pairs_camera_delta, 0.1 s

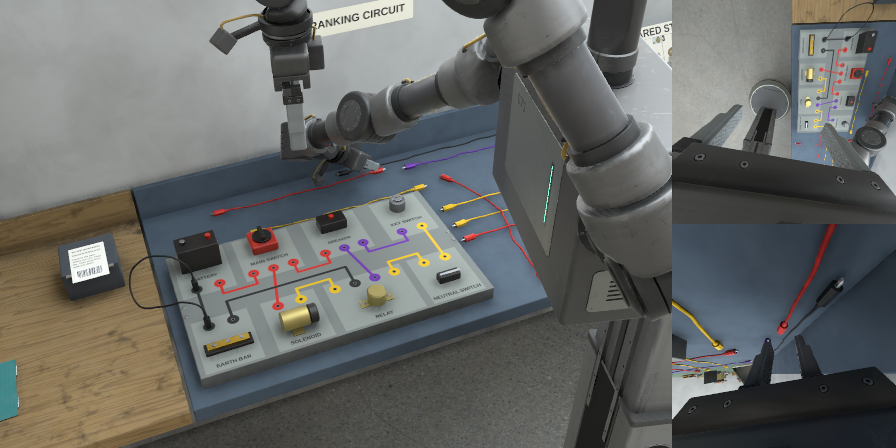R 82 -153 1915, 59 15 80, -69 -43 59, 31. L -56 -148 1056, 5 78 63, -10 -62 78, 110. Base. Camera 1135, -5 -78 -63

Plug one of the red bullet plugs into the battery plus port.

R: position x=+6 y=+2 z=+7 rotation rx=+0.0 ry=-0.4 rz=-0.3 | L: position x=+0 y=+0 z=+0 | base forward=+0 left=+0 turn_left=+0.0
